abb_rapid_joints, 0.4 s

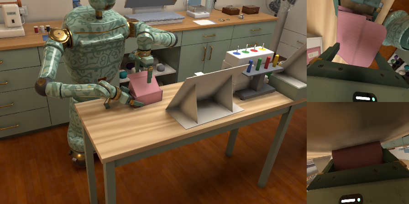R joints 75 37 -64 96 -91 57 -64, 574 -21 779, 5 86 -50, -100 6 0, 106. L joints 109 16 -74 91 140 -134 31, 550 42 888, 0 -1 -100, -100 6 0, 105. Torso joints 136. Base. Camera 1584 -719 1515, -66 54 -52, 61 79 5
T_ROB_R: MoveAbsJ [74.5,37.2,-64.1,96.4,-91.2,57.2,-64.4], vmax, fine, tool0;
T_ROB_R: g_MoveTo 105.7;
T_ROB_L: MoveAbsJ [109.0,16.2,-73.7,90.9,139.6,-134.3,31.3], vmax, fine, tool0;
T_ROB_L: g_MoveTo 104.5;
Set_torso [136.5];
Set_base [0.0,0.0,0.0];

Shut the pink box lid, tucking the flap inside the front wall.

T_ROB_R: MoveAbsJ [74.6,37.0,-64.2,96.0,-91.1,57.5,-64.5], vmax, fine, tool0;
T_ROB_R: g_MoveTo 99.7;
T_ROB_L: MoveAbsJ [102.9,13.6,-70.5,84.8,132.4,-135.9,26.5], vmax, fine, tool0;
T_ROB_L: g_MoveTo 104.2;
Set_base [-0.1,0.0,0.0];
